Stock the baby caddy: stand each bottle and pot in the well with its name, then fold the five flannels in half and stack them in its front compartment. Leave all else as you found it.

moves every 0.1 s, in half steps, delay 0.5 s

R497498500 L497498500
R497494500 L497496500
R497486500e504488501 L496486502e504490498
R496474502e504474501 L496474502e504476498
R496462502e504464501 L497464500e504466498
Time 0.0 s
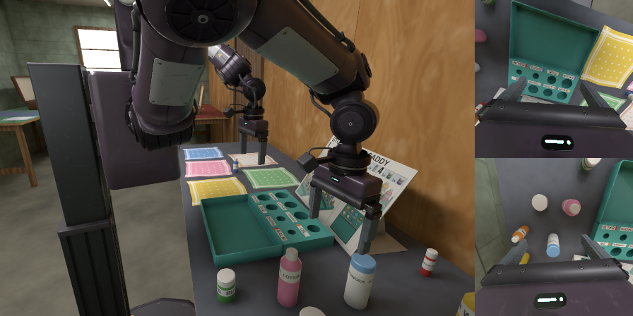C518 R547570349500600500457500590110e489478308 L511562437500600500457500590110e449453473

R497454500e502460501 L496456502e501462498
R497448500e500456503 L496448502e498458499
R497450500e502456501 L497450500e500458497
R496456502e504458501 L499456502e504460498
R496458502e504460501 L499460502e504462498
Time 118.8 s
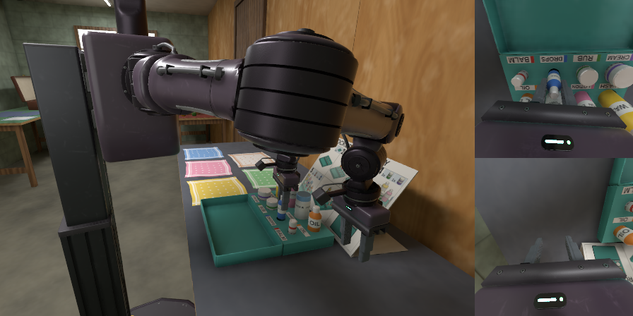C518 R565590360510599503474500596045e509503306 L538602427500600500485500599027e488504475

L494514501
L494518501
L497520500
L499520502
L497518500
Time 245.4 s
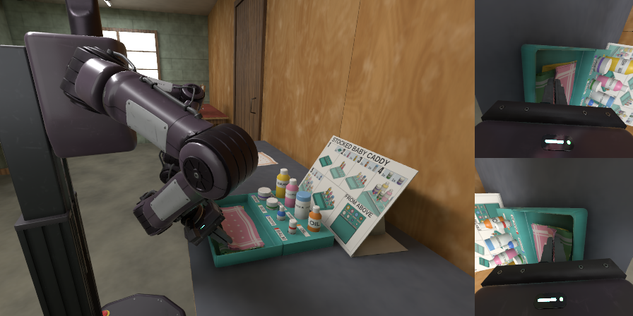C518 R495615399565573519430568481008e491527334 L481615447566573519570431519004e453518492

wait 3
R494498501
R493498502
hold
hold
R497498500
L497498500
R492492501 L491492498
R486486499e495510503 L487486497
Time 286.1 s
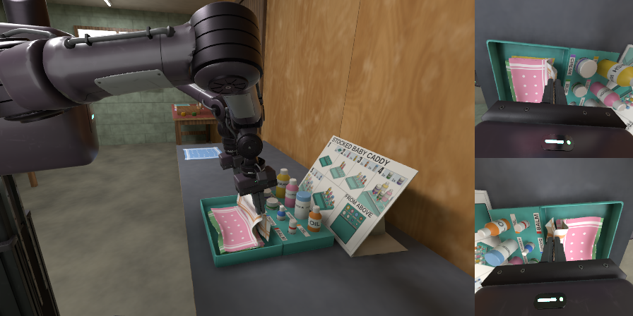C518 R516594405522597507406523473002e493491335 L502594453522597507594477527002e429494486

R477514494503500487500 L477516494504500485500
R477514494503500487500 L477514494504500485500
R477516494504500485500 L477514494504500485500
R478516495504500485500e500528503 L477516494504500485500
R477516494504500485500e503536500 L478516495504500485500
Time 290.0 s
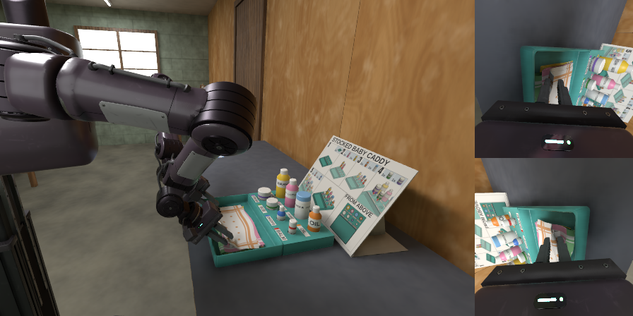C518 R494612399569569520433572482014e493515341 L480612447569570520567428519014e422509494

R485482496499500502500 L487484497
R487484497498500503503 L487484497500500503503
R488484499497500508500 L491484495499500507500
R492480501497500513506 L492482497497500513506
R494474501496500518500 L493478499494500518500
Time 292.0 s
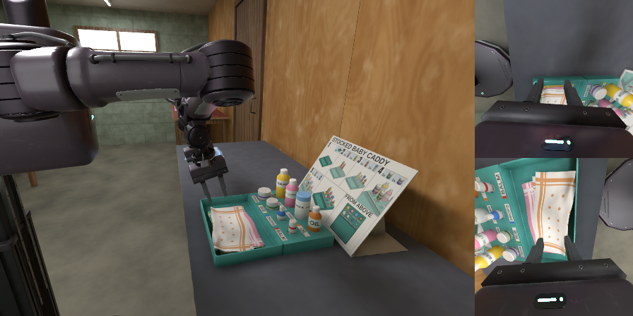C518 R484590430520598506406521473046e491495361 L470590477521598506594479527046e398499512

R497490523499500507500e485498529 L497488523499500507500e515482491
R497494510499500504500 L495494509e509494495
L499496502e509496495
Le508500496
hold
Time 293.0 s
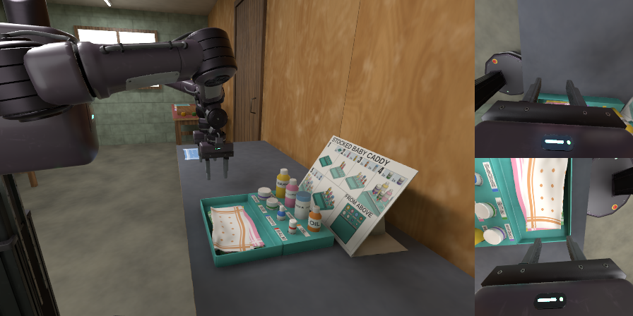C518 R482585449500600500404500473050e484490379 L468585496501600500596499527050e399491511

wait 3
R504502488500500500497
R511508476
R517514462
R521518451
R528522438
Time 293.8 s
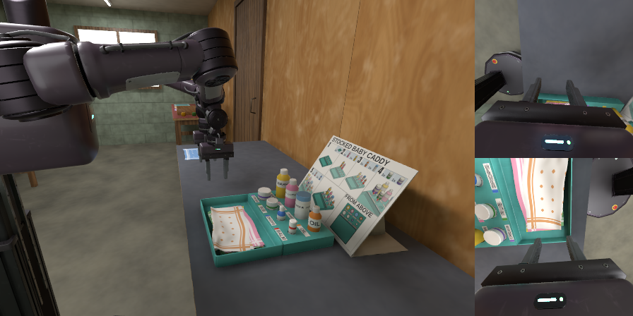C518 R482585448500600500404500473050e484490378 L468585496501600500596499527050e399491511

R534528428500500500482
R538532420
R539532419500500500488e517510437
R540532417e514508434
R539532419501500498491e510506436
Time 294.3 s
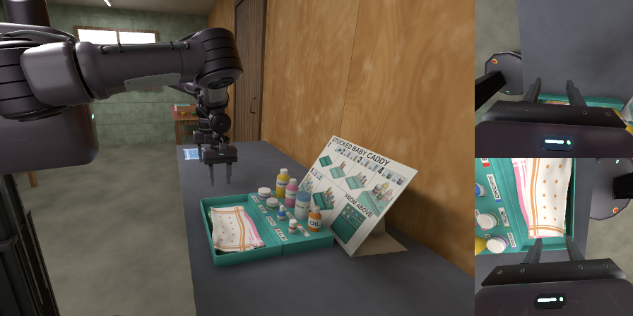C518 R487589440500600500404500473047e489491369 L468585496501600500596499527050e399491511

R539536421
R537540427500500500500
R525550446
R513554467
R507548485 L497500500
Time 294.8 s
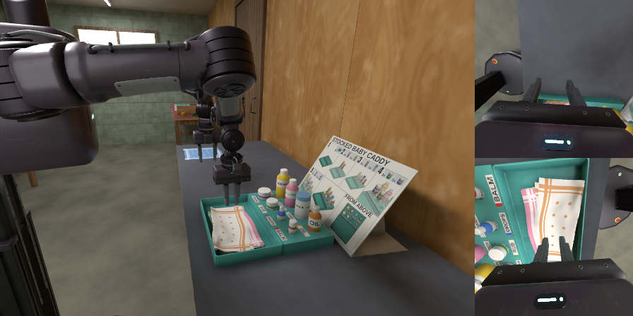C518 R498598418500600500404500473014e493494350 L468585496501600500596499527050e399492511

R501538496
R497526500
R497516500
R498512499
R498512499
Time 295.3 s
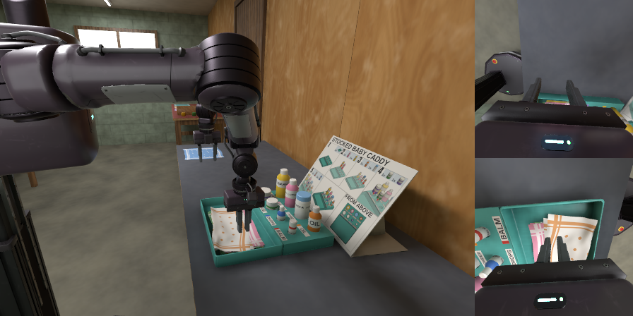C518 R505611403500600500404500473012e494500343 L468585495501600500596499527050e399492511

R498512499e500504516
R498510499
R498504499
hold
hold
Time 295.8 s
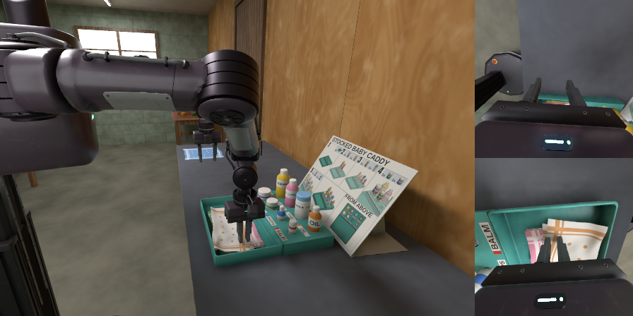C518 R505618404500600500404501473012e494504344 L468585496501600500596499527050e399492511

R503502500
R506502502
R508502503
R509502505
R509502505
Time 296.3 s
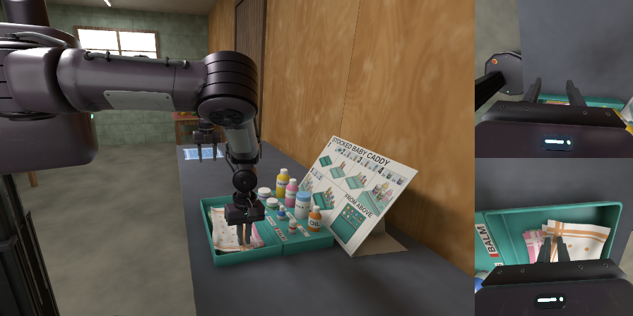C518 R505619404501600500404501473012e494503345 L468585496501600500596499527050e399492511

R509500505
R509500505
R509502505
hold
hold
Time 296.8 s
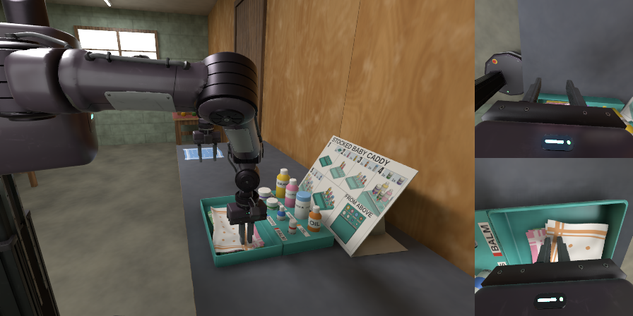C518 R507619405500600500404500473012e494504347 L468585496501600500596499527050e399492511

R500500500
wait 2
R500492500
R498484499
R498476499
R498470499500500500505
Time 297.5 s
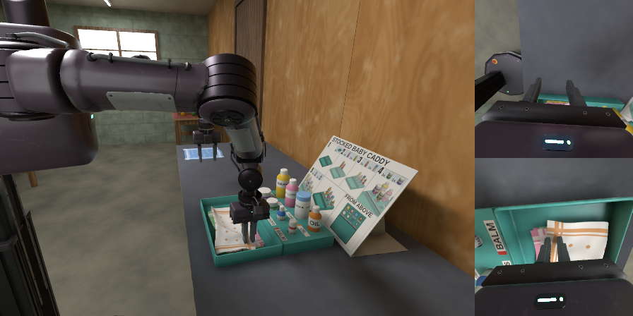C518 R509619406500600500404500473012e494504348 L468585496501600500596499527050e399492511

R498458499
R494448501500500500511
R486442517
R474440536500500500510e497468523
R462450554
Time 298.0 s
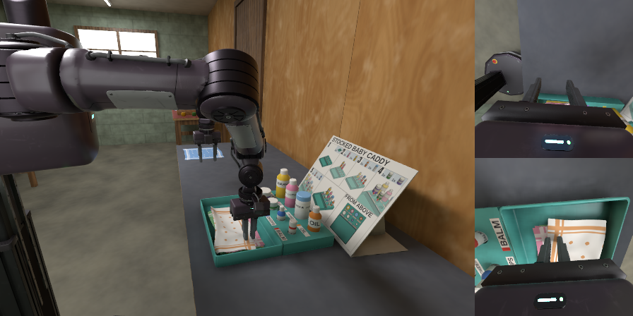C518 R509614406500600500404501473012e494501347 L468585496501600500596499527050e399492511

R455460566500500500506
R450466573
R452468574500500500506
R450468573
R451468571500500500505e480488571
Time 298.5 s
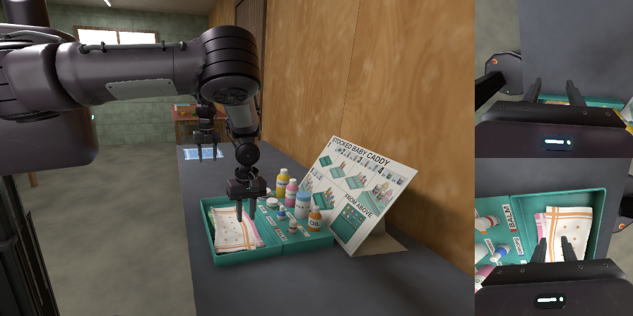C518 R504600413501600501404501473029e493494349 L468585496501600500596499527050e399492511

R453470565
R458474559500500500503
R467478548
R473482537
R480486525
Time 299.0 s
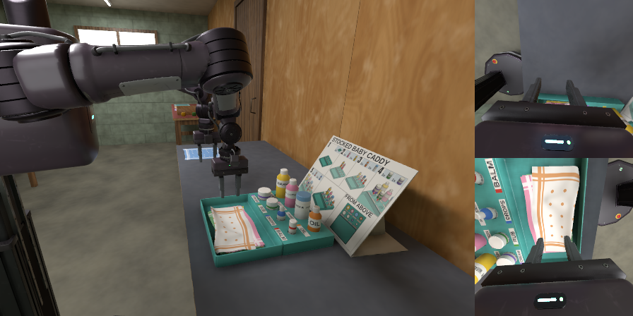C518 R491591434501600500404501473046e490491366 L468585496501600500596499527050e399492511

R488492516
R493494505
hold
R500498497
hold
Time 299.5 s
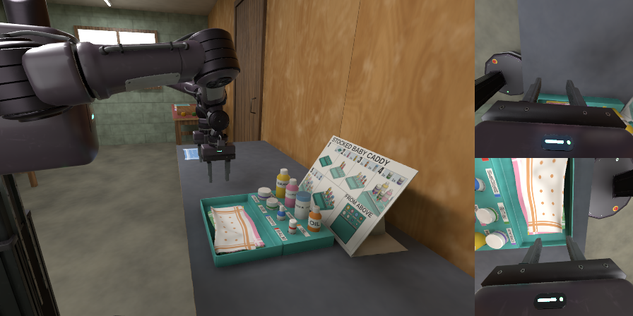C518 R483586447501600500404501473049e485490377 L468585496501600500596499527050e399492511

hold
B501503500
B502507500
B503512500
B504517500
B506523500
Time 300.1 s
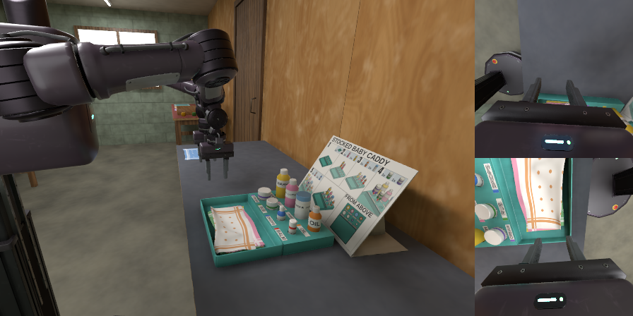C518 R482585448501600500404501473049e484490378 L468585496501600500596499527050e399492511

B508527500
B509531500
B509536500
B510540499
B512543499
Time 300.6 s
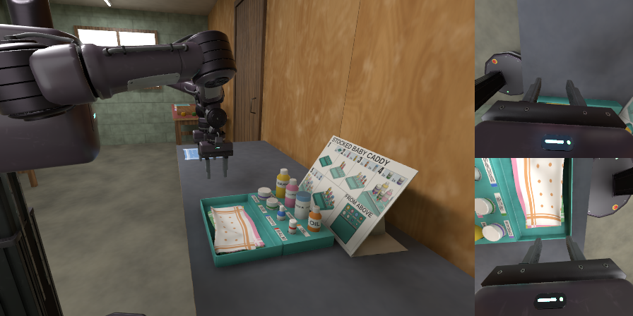C518 R481585454500600500404501473049e482490386 L467585502501600501596499527050e397492519

B513547500
B513551500
B514553500
B515555500
B515558500
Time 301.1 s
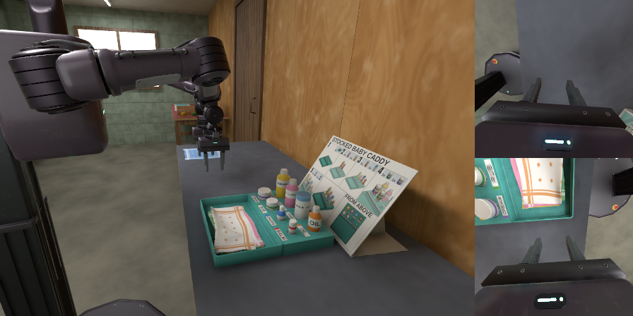C518 R477585474500600500404501473049e478490407 L463585521501600500596499527050e393492539

B516560499
B516561499
B517562500
B517563500
B517563499
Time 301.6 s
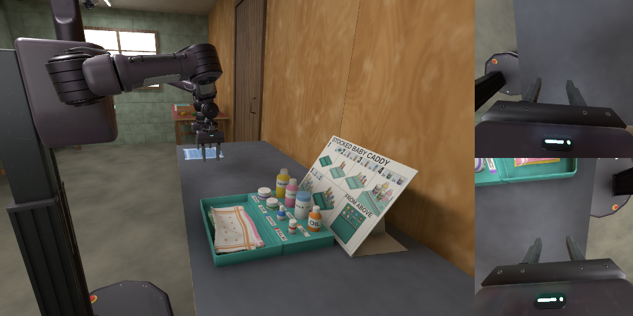C518 R470585503500600500404501473049e472490437 L457585551501600500596499527050e387492570

B516562499
B516561500
B516561500
B516560500
B515558500
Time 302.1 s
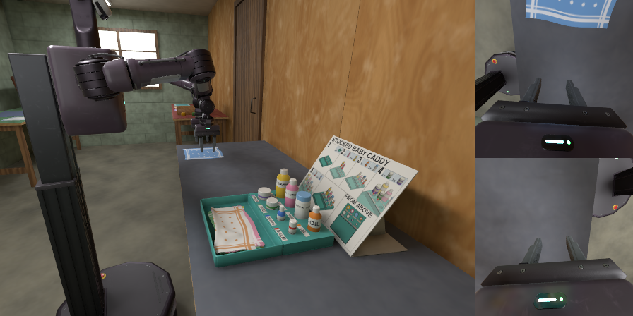C518 R463585538501600500404501473049e464490472 L450585586501600500596499527050e380492605

B515555500
B514553499
B513550499
B512546500
B512542500
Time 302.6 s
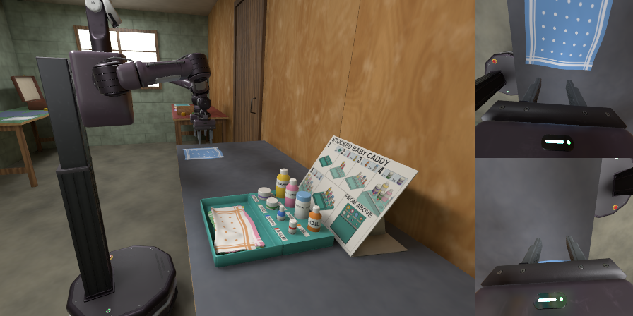C518 R456585572501600500404501473049e457490505 L442585620501600500596499527050e373492638

B511539500
B509535499
B508531500
B507526500
B506521500
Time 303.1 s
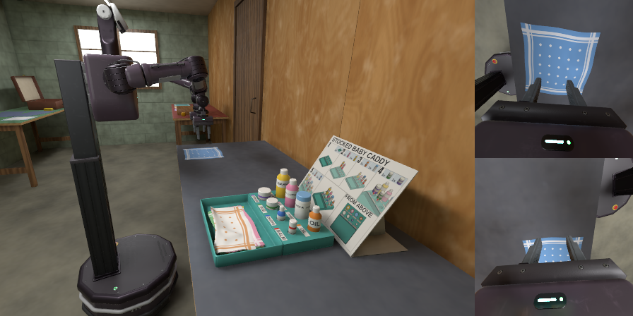C518 R450585600501600500404501473049e452490532 L437585648501600500596499527050e367492665

B504517500
B503512500
B502506500
hold
hold
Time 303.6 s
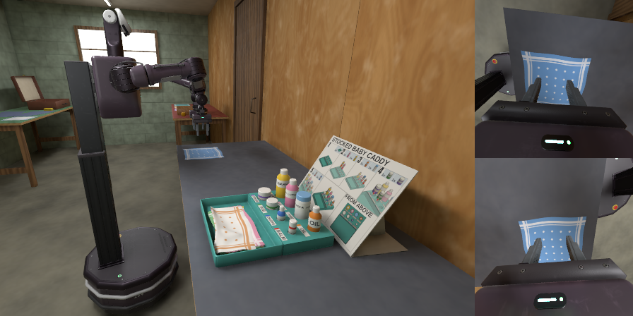C518 R446585618501600500404501473049e448490548 L433585665501600500596499527050e364492682

hold
hold
hold
hold
hold
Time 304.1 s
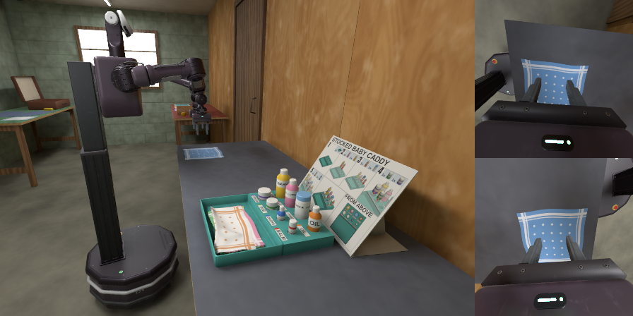C518 R446585622501600500404501473049e448490552 L432585670501600500596499527050e363492685

hold
R499508494 L499510494
R501522493 L502522494
R505536491 L505538491
R507548488 L510550487500500500497
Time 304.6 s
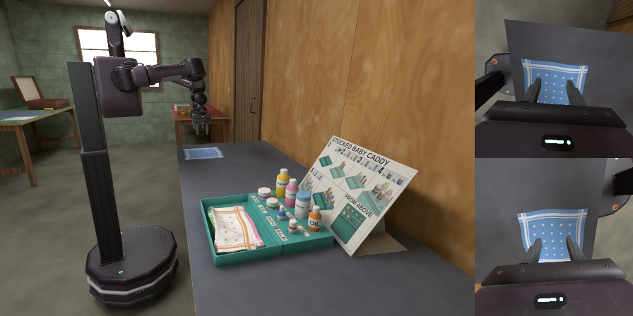C518 R446585622501600500404501473049e447490552 L432585670501600500596499527050e363492685

R510560485 L510564485
R508570483 L511572483
R507574485 L508576486
R504570488500500500500 L505570491
R502560491e492536514 L502558494
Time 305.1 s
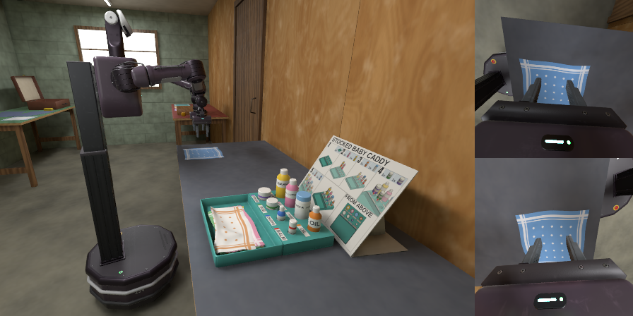C518 R446591621501600500404501473049e448495552 L433592669501600500596499527050e367496684

R498550496e490530515 L501546496
R498536499e491522511 L500532497e516512487
R500524497 L497520498e516508490
R500514497 L500512497e512510492
R498512496 L498510496e511512493
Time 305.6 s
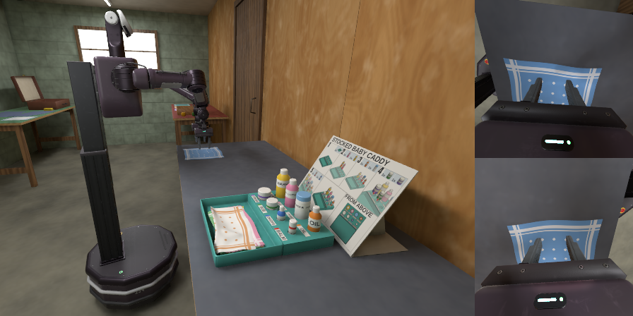C518 R449611618500600500404500474049e448506553 L436612666500600500596500527047e373506680

R500510497 L498504499e509508495
R500510497 Le505506497
R498510499
R498510499
hold
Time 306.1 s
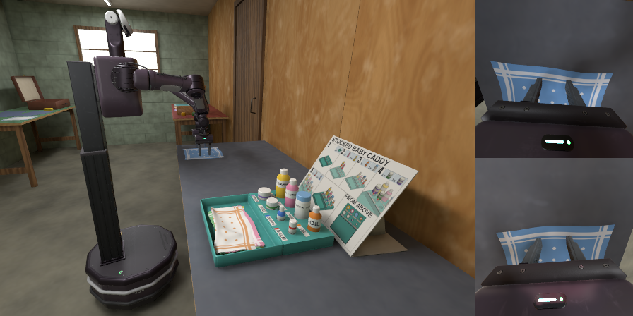C518 R449619618500600500404500474049e446510555 L436620665501600500596499527047e375509679

R498502496500502500497
R498502496500502500496
R498502496500500500509
hold
hold
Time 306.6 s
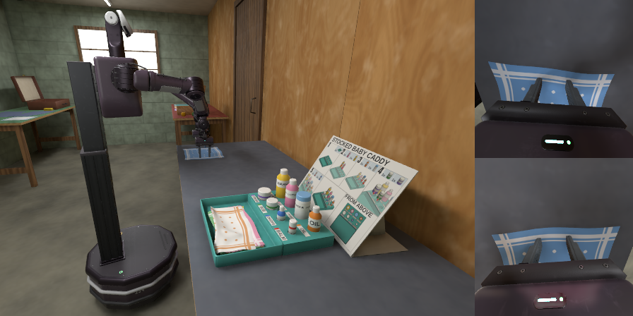C518 R449622618500600500404500473049e446511555 L436620666501600500596499527047e374509679

hold
hold
hold
hold
R500502497500500500496
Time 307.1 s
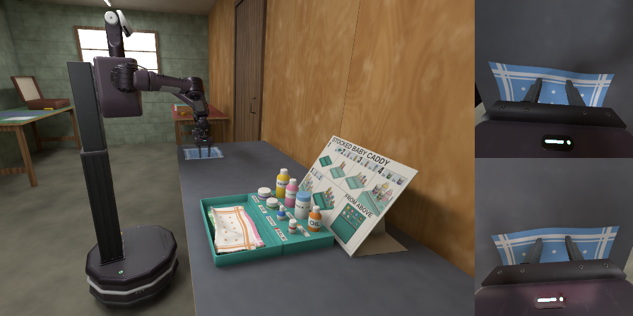C518 R449622618500600500403500474048e446512556 L436620666501600500596499527047e374509679

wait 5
R500502497503500500496
hold
R500502497500500500500
hold
R500502497500500500495
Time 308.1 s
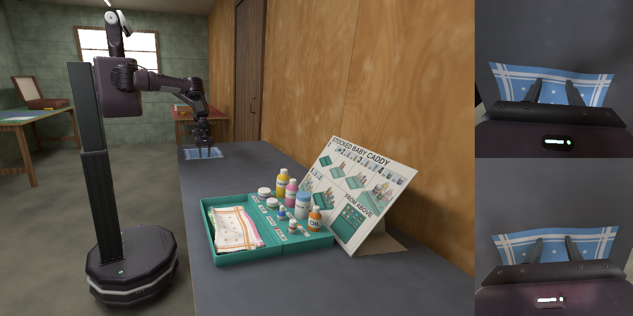C518 R449622618500600499403500474044e445512556 L436620666501600500596499527047e374509679

hold
hold
hold
R498502496501500498496
hold
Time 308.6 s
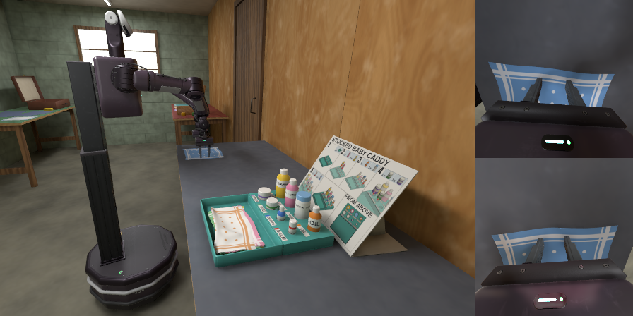C518 R449622618500600500403500474036e445512556 L436620666501600500596499527047e374509679

hold
hold
R501502496500500500496
hold
hold
hold
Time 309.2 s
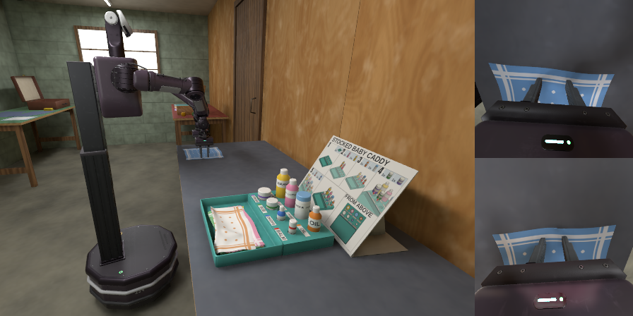C518 R449622618500600500403500474032e446511555 L436620666501600500596499527047e374509679

R501502496500500500495
hold
hold
hold
R501502496501500498496
hold
